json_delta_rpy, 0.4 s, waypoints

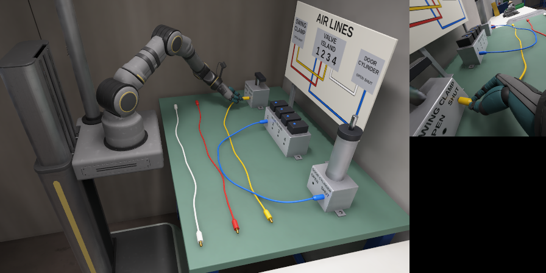R 563 258 46, 85 16 -49, 0 -95 -31, 0, tips 12 32 105, 13 46 106, 5 36 59. Base. Camera 154 -848 655, 17 80 -58, 98 -21 0

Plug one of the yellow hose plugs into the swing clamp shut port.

{"arm": {"position": {"x": 8.8, "y": -1.9, "z": 0.1}, "rotation": {"roll": 0.0, "pitch": -0.1, "yaw": 0.0}, "thumb": {"thumb_x": 1.6, "thumb_y": 8.7, "thumb_z": -2.7}, "index": {"index_x": 1.9, "index_y": -9.0, "index_z": -3.4}, "middle": {"middle_x": 0.0, "middle_y": 0.0, "middle_z": -0.1}}, "base": {"forward": -0.3, "left": 0.0, "turn_left": 0.0}}
